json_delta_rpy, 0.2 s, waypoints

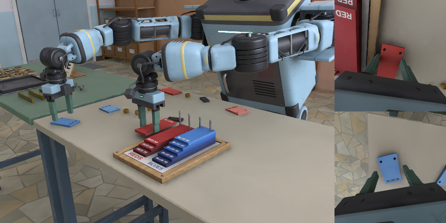R 641 -440 37, -1 -1 -100, -96 -28 1, 69. L 524 -104 31, 0 -1 -100, -8 -100 1, 55. Base. Camera 1211 630 434, -68 -65 -33, -68 74 -5

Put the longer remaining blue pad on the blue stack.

{"right": {"position": {"x": -0.1, "y": 0.1, "z": 0.3}}, "left": {"position": {"x": -0.1, "y": 7.1, "z": 37.0}, "rotation": {"roll": 0.0, "pitch": 0.0, "yaw": 11.5}, "grip": 0.36}}
